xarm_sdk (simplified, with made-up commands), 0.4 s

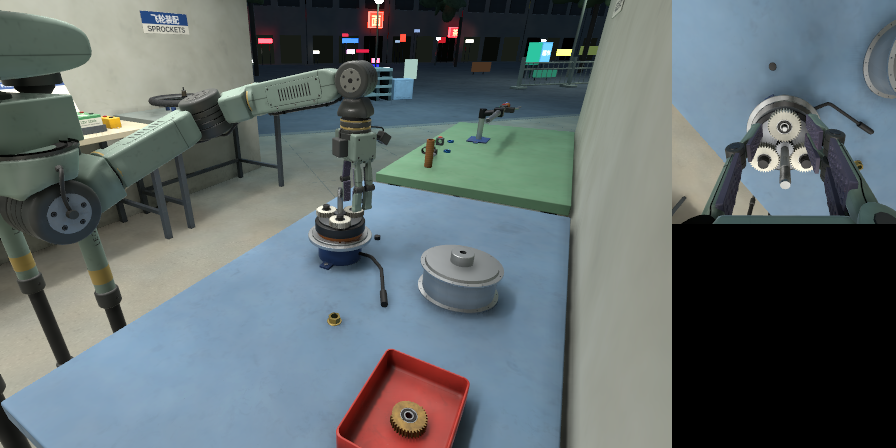R 687 313 936, 0 -1 -100, 70 -72 0, 54. Base. Camera 851 -433 1234, -24 87 -43, 96 26 0
arm.set_servo_cartesian([686.9, 313.4, 935.8, 179.9, 0.3, 44.1])
arm.set_gripper_position(383)
base.move(0.0, 0.0, 0.0)

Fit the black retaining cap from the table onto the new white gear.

arm.set_servo_cartesian([705.8, 344.8, 949.7, 180.0, 0.3, 44.2])
base.move(0.0, 0.1, 0.0)
